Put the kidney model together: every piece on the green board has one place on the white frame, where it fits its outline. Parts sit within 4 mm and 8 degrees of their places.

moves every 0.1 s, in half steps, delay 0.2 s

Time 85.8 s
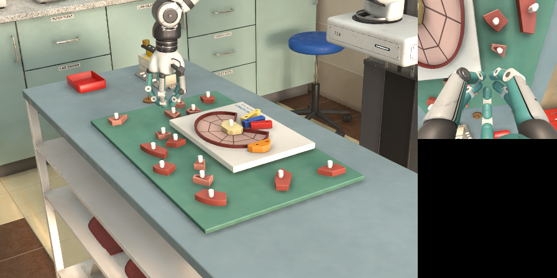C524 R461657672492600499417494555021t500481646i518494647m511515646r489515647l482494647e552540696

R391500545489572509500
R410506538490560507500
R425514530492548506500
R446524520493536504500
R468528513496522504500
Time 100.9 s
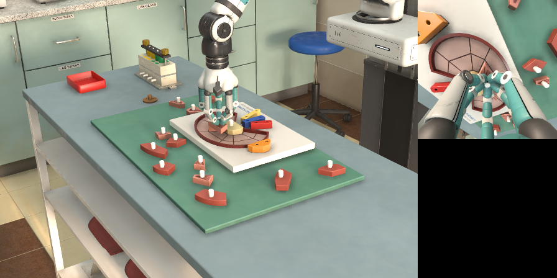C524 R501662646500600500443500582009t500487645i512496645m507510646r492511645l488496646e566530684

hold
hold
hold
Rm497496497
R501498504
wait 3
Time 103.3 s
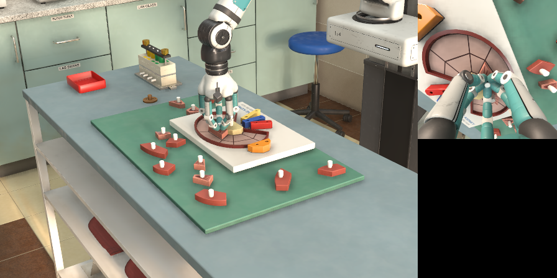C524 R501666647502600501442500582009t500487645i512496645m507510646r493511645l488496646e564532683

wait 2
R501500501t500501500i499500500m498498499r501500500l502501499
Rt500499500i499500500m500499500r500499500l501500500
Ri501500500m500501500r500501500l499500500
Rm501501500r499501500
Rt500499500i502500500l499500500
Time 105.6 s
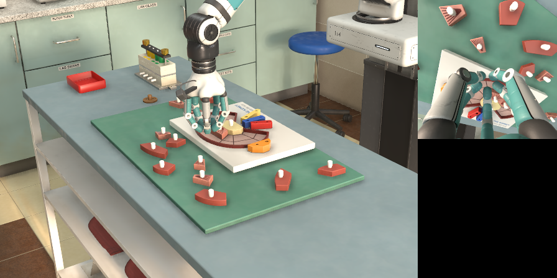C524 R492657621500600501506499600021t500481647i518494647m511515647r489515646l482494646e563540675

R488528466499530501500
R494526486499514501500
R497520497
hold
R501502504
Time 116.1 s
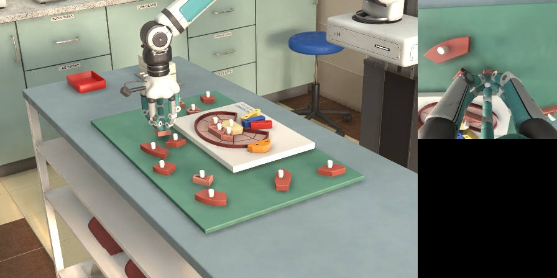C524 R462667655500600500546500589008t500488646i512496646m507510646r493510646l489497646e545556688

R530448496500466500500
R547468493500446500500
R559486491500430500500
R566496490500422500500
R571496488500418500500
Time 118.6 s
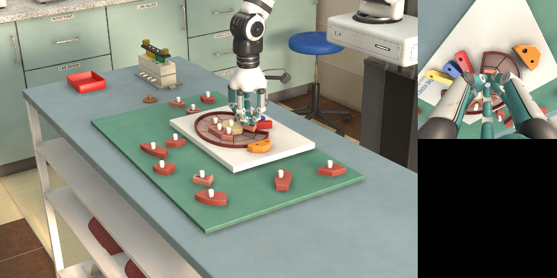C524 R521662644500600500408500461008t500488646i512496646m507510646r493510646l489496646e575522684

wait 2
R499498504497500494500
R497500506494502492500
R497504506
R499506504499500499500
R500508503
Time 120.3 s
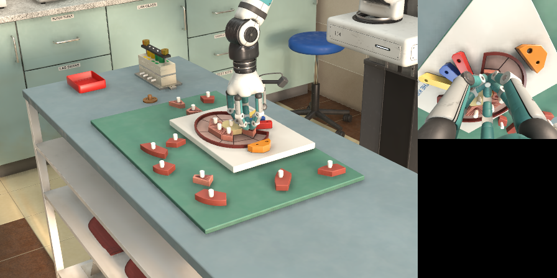C524 R521666645504600497408503462008t500488646i512496646m507510646r493510646l489496646e572525684

Rt500503498i497501498m498497498r502497498l504501498
R501500501t500500499i499500500m500499500r500499500l501500500
Rt500499500i501500500m500501500r500501500l499500500
R500500503i501500500m500501500r499501500
Rt500499500m501501500l499500500
Rt500499500i501500500r499501500l499500500
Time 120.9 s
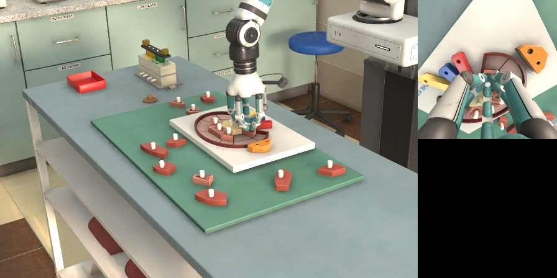C524 R521666645504600497408503462010t500487646i513496646m508511647r492511646l488496647e572525683

Rt500495500i504499500m503504500r497504500l495498500
R501496501t500496500r498503500l494498500
R501486501m502502500l496499500
R500474503t500499500m501501500r499501500l498499500
R500462503t500499500i501499500m500501500r499501500l499500500
R497456497500502500500
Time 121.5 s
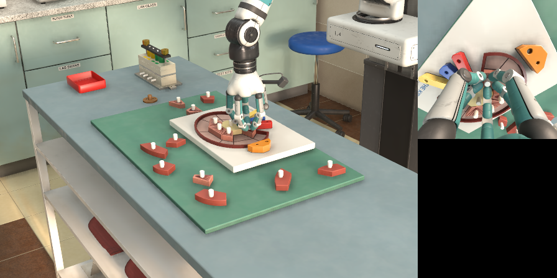C524 R521665645504600497408503462019t500482646i517495646m511514646r490514646l483494646e572525684

R489466480500506500500
R477482461500512500500
R463494432501522499500
R450496408501528501500
R443498396503530503500
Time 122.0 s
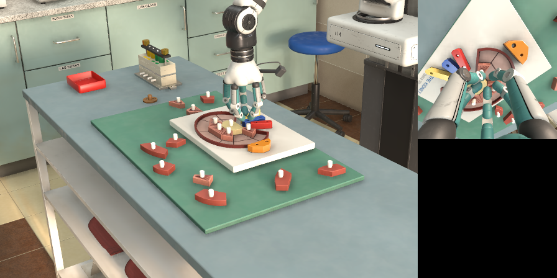C524 R518657640504600497406503466021t500481646i518494646m511515646r489515646l482494646e575523684

R440498390503532503500
R441498394500534503500
R444498400500532503500
R450500411500528503500
R456506423500522503500
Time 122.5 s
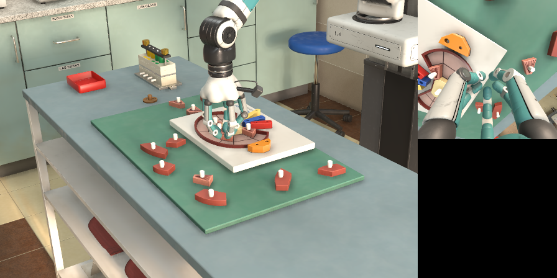C524 R502657612502600500400502495021t500481646i518494646m511515646r489515646l482494646e566540669

R461510434499520504500
R470520448497516503500
R478528465499510501500
R490526485499506501500
R497520497
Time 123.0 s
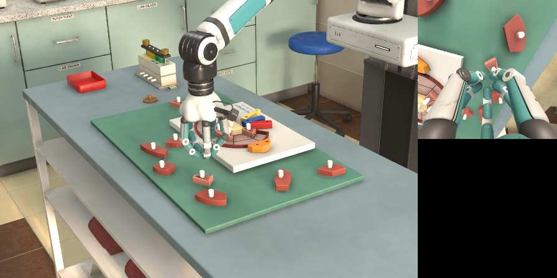C524 R491660591501600500401501517021t500481646i518494646m511515646r489515646l482494646e560566658

hold
R501502504
hold
hold
hold
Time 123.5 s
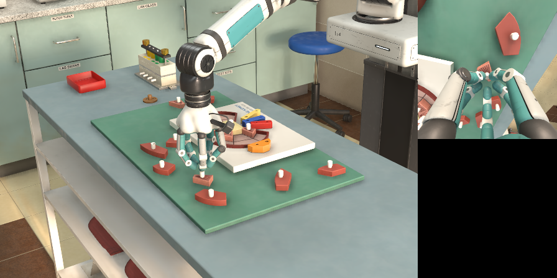C524 R489665588500600500402500519021t500481646i518494646m511515646r489515646l482494646e559573657

R503504503
R503512503t500501500i499500500m499499500r501499500l501500500
R501518501t500504500i496501500m497496500r502497500l504501500
R500520503
R501518504t500504500i496502500m497496500r503497500l504501500
R501514504t500504500i496502500m498497500r503497500l504501500
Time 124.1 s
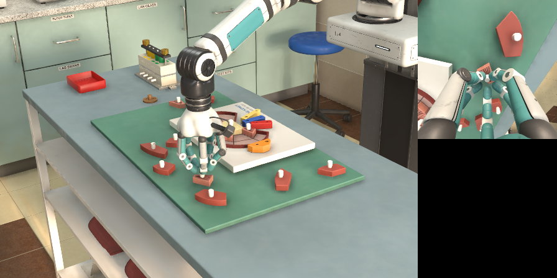C524 R489668588500600500402500519019t500483646i517494646m510514647r490514646l483495646e559575657

R501506501t500503499i496502498m497496498r503497498l504501498
R501502501t500501500i499500500m499499500r500499500l501500500
Ri499500499m499498499r501499499l502501499
Rt500504498i494502497m496495497r504495497l506502497
Rt500506497i493503496m496493496r505493496l508503496
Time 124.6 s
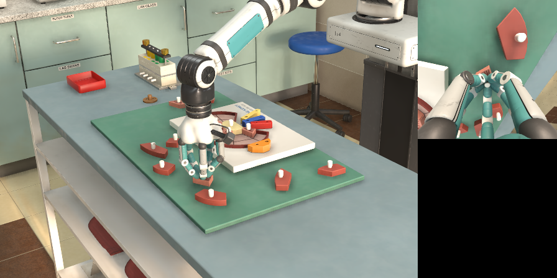C524 R489671588500600500402500519010t500487646i512496646m507510646r492511646l487496646e559578656

hold
R501496504i494502497m496494496r504495497
R501484504
R500468503
R501448504500498500500
R503438511500494500500t500503499i496501498m497496498r502497498l504501498
R504438524500480500500
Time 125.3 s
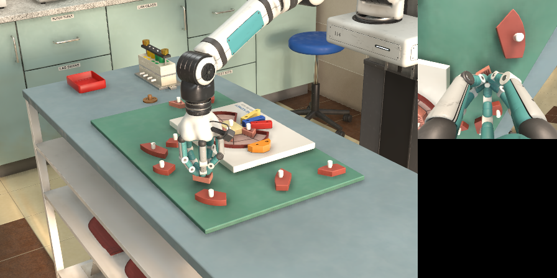C524 R489668588500600500402500519008t500488646i511496646m507509646r493510646l488496646e559576657

R507450541500466500500t500503498
R510468564500446500500r502496498
R513484581500430500500
R515494590500420500500t500504498i495502497m496495496r503495497l506501497
R516498595500416500500t500505498i494502497r504495497
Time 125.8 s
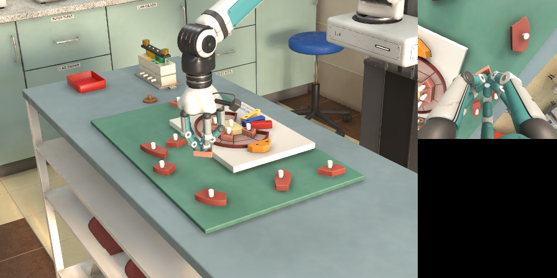C524 R490655597500600500400500493008t500488646i511496646m507510647r493510646l488496646e561557662

R516498595501414499500m495494496l507502496
R515498596503414500500
R515498596501414501500t500505497
R516498595500412500500
R515498596500412500500
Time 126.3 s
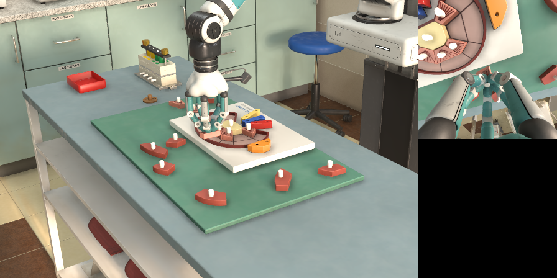C524 R494655622500600500435500424008t500488646i511496646m507509646r493510646l488496646e564538674

R515498596501414499500
R515498596503414500500
R515498593501414501500
R515498588500420500500
R513498578500430500500
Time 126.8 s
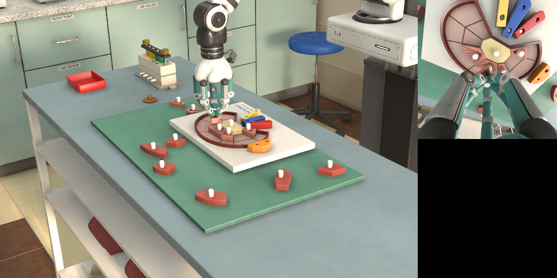C524 R499655648500600500512500401008t500488646i511496646m507509646r493510646l488496646e567527687

R509502556500448500500
R506508537503466500500
R504518518503484500500t500504498i496502498m496495497r503495497l505502497
R503526506t500503498i497501498m497496497r502496498l504501498
R501524501500500500500
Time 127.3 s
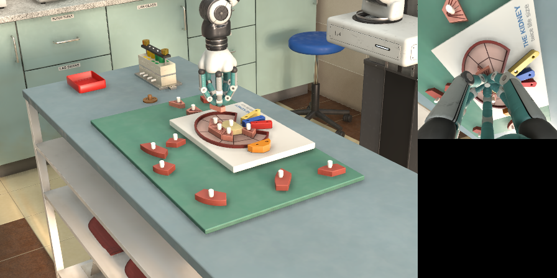C524 R502656666500600500564500423008t500488646i511496646m507509646r493510646l488496646e569522695

R501518501
R501508501
hold
hold
hold
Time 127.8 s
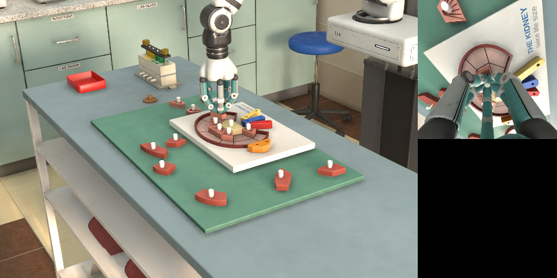C524 R502662666500600500565500424008t500487646i512496646m507510646r493510646l488496646e566525694

hold
R500500503499500501500
R499502504499500504500
R500504503
R501506501
R501508501
R501508499
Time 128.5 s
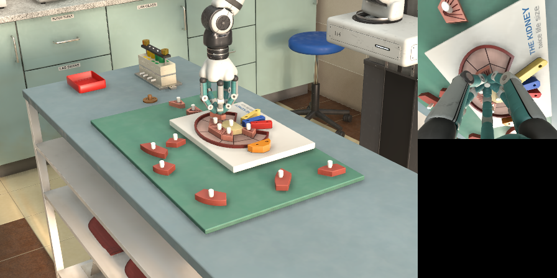C524 R501662666498600500565501424008t500487646i512496646m507510646r493510646l488496646e566525694

R501508499
R503506497
R503504497
R503504500
R501504501
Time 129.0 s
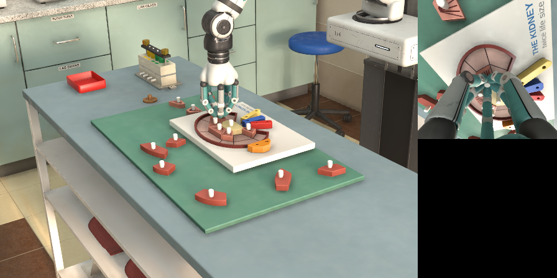C524 R502665666498600500565501424008t500487646i512496646m507510646r493510646l488496646e565526693

hold
hold
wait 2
R501500501t500502499i498500499m499498499r501498499l502501499
R501502501t500499500i499500500m500499500r500499500l501500500
Ri501500500m500501500r500501500l499500500
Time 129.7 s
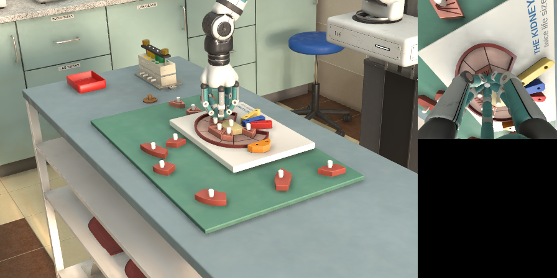C524 R502666665498600500565501424008t500487646i512496646m507510646r493510646l488496646e565527693

Rm500501500r499501500
Rt500499500i501500500m501502500r499501500l499500500
Ri502500500r499502500l498500500
Rt500496500i505499500m503504500r497504500l495498500
R500498503t500497500m503505500r497504500
R500486503i503499500m503505500r498503500
R501474501m501502500l499500500
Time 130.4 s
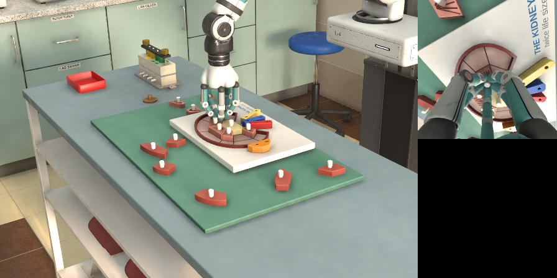C524 R502666665498600500565501424013t500485646i514495646m508511646r491512646l486495646e565527693

R501462501t500499500
R500456506i501500500
R490466518500504500500
R478480537500508500500m501500500l499500500
R461492560500512500500
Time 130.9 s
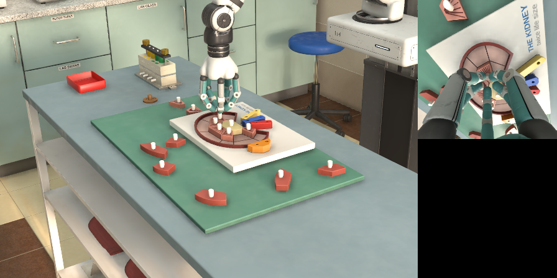C524 R502659666498600500565501424020t500482646i517495646m511515646r489515646l483494646e568523694

R448496581499516499500m501500501
R441500597500520497500i500500501
R434498604500522500500t500499500
R432498607500522500500
R433500605501520499500
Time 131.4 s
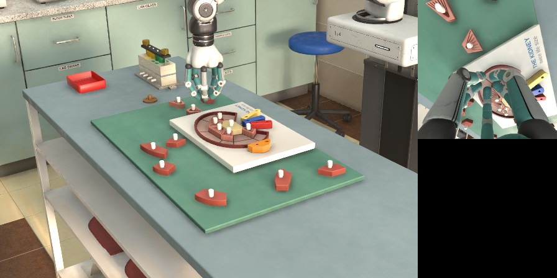C524 R490657683499600499555500416021t500482646i518495646m512515647r489515646l482494646e563525703

R441508594501518499500
R451516578500516500500
R467524554501512501500
R479528533501508501500
R492526514
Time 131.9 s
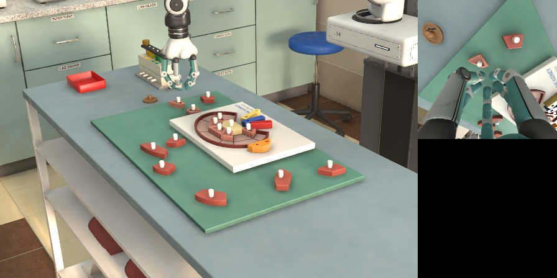C524 R473659709501600499538499408021t500481646i518495647m512515647r489515646l482494646e553534714

R500520503
R503508500
hold
hold
hold
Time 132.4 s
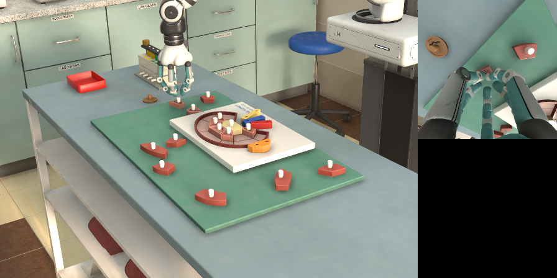C524 R470665714500600500535499406021t500481646i518495647m512515647r489515646l482494646e550539716

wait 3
R501498499
hold
hold
R503498500
hold
R503500500
R504506499
R504512499t500501501i497500500m498498500l501501501
R503518497t500504501i494501500m496496500r502497501l504502501
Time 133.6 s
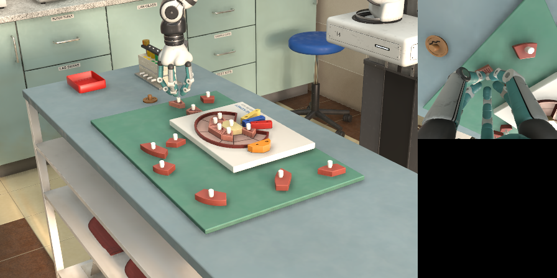C524 R470665714500600500535500406021t500481646i518495647m512515647r489515646l482494646e550538716

R501520499t500505500i494502500m496496500l505502500
R503518500t500506499m497496499r503496500l506502499
R503514500t500502499i497501498l504501498
R503508500t500505498i493502496m496494496r504494496l507502496
Rt500503498m497495497r503496497
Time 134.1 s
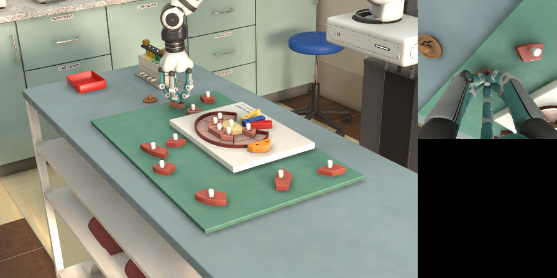C524 R470671713500600500535500406011t500486646i512496647m508511647r491512647l487496647e548541716

R501500501
Rl504501498
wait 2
R503486500
R503470500
R501452499
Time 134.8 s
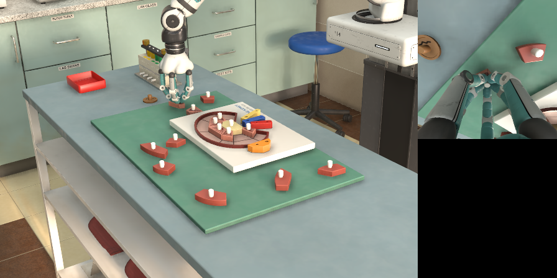C524 R470671713500600500535500406009t500487646i511496646m507510646r492510646l488496646e547542716

R506440494
R518440481500506500500
R532450464500512500500
R552468442501516499500
R564484423501522499500
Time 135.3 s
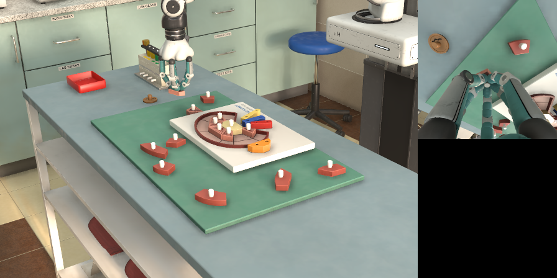C524 R472659711500600500533500406009t500487646i511496646m507510646r492510646l488496646e553534715

R573494412500526500500
R578496406499528499500
R581498406499530499500t500503499i494502497m497496498l506502498
R578498409500530500500t500504498i493502496m496495497r503496497l507502497
R571498416500526500500
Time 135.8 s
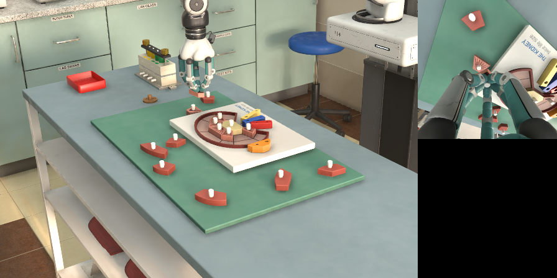C524 R489655690500600500513500401009t500487646i511496646m507510646r492510646l488496646e564524706

R562500429497522500500i492502496l507502496
R543504450497516500500
R528510469499510499500m496494496
R514518486t500503499i494502497m497495497r502497498l506501497
R506526497t500502499i495502497m498496498r501498499l505501498
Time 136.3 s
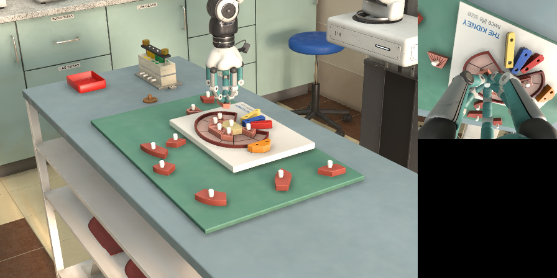C524 R507655669499600500490500401008t500488646i511496646m507510646r493510645l488496646e572519697

R500524503
R500516503l505501497
R500508503
hold
hold
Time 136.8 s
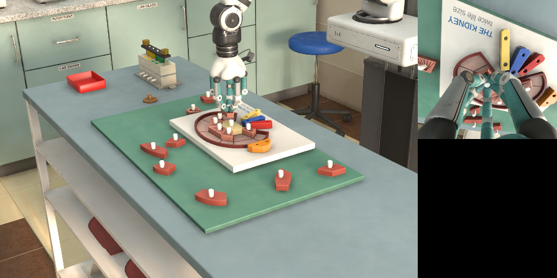C524 R508661667500600500488500401009t500487646i511496646m507510646r492510646l488496646e570522694

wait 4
R501498504
hold
hold
hold
R501500504501500499500
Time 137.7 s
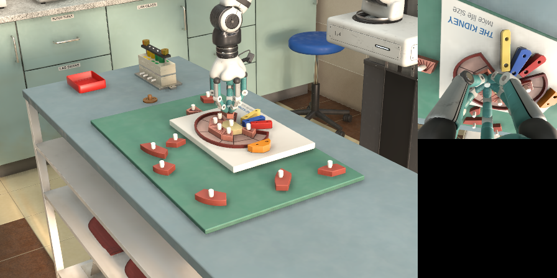C524 R508662667500600500488500401009t500487646i511496646m507510646r492510646l488496646e570522694

R501502504
R501504504
R501506504
R501506501
R500504500
R497504500
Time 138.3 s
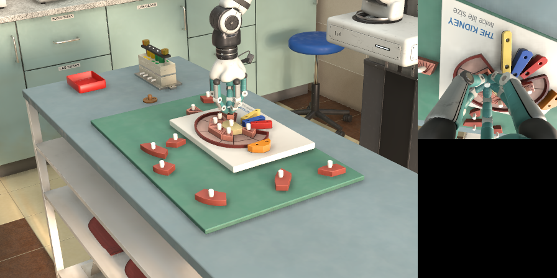C524 R508663668501600501488501401009t500487646i511496646m507510646r492510646l488496646e569523694

R499504501
R500504500
R501504501i494501497m497496497r502498499l505502497
R503506500
R503506500
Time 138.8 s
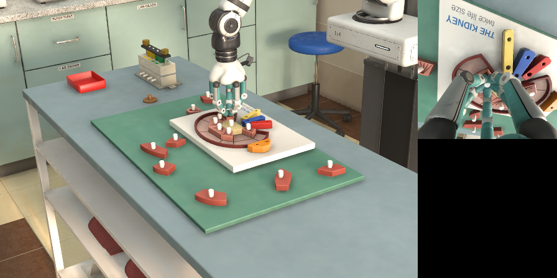C524 R508665667501600501488501401009t500487646i511496646m507510646r492510646l488496646e568524694

hold
R500500500
hold
R501500501
hold
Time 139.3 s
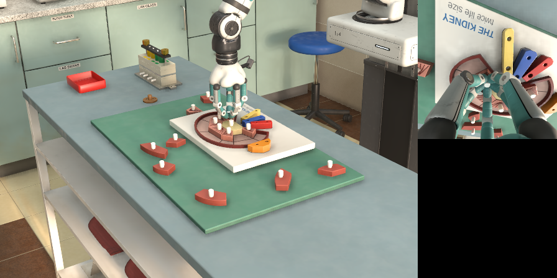C524 R508666667501600501488501401009t500487646i511496646m507510646r492510646l488496646e567525693

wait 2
Rt500501500i497501499m499498499r501499500l503501499
R500500503t500499500i499500500m500499500r500499500l501500500
Ri501500500m500501500r500501500l499500500
Rm500501500r499501500
Rt500499500i501500500m501501500l499500500
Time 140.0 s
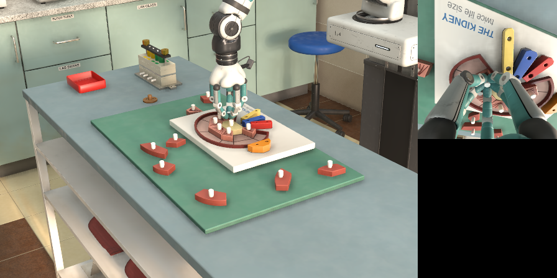C524 R508666667501600501488501401010t500486646i512496647m507510646r492511647l487496646e567525693

R499500501t500498500i501499500m501501500r499501500l498499500
Rt500496500i504498500m503503500r497504500l496499500
Rt500497500i505498500m502503500
Ri505498500r497504500
Ri502500500r498503500
R501496501
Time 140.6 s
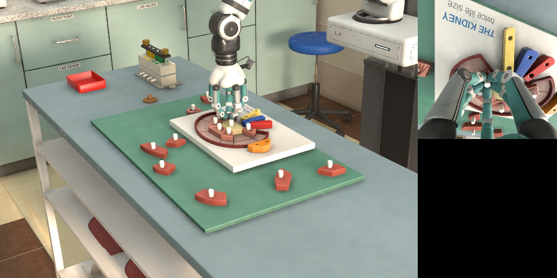C524 R508666667501600501488501401018t500483646i515495646m509513646r490514646l484495646e567525693

R501484501i499500500r500500501l499499500
R500470503i501500500m501501500r501499500
R499458504500502500500t500499500r501499500
R494456509500506500500
R480470526500520500500
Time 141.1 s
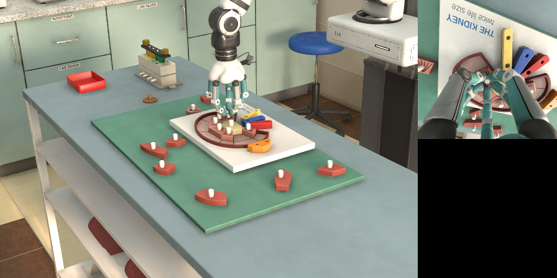C524 R508662667501600501488501401020t500482646i517494646m510514646r489515646l483495646e568523694

R464486546500536500500l499500501
R441494571500558500500t500499501
R424498591500574500500
R420504595499576501500
R429512587500572503500
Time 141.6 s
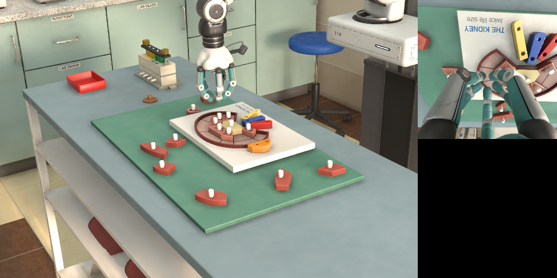C524 R497657679501600500454501411021t500481647i518494646m510515646r489515646l482494647e567522699

R447522565501554501500
R466530543501534501500
R485530521501516501500
R497522506
R503512500499500501500
